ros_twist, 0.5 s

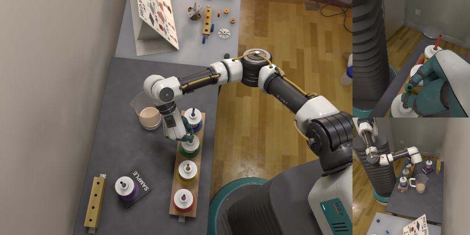R 288 -389 208, -48 14 -87, 27 96 0, 0, tips 15 37 124, 16 55 125, 6 45 63, -10 42 56, -22 41 51. Base. Camera 442 -77 1275, -11 -34 -93, -95 30 0

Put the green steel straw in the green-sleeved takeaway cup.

twist: {linear: {x: 0.000, y: 0.001, z: -0.057}, angular: {x: 0.00, y: 0.00, z: 0.00}}
gripper: {position: 0.000}
thumb: {thumb_x: -0.003, thumb_y: -0.026, thumb_z: 0.008}
index: {index_x: -0.004, index_y: 0.025, index_z: 0.009}
middle: {middle_x: 0.000, middle_y: 0.000, middle_z: 0.000}
ring: {ring_x: 0.000, ring_y: 0.000, ring_z: 0.000}
little: {little_x: 0.000, little_y: 0.000, little_z: 0.000}
cmd_vel: {linear: {x: 0.000, y: 0.000}, angular: {z: 0.000}}
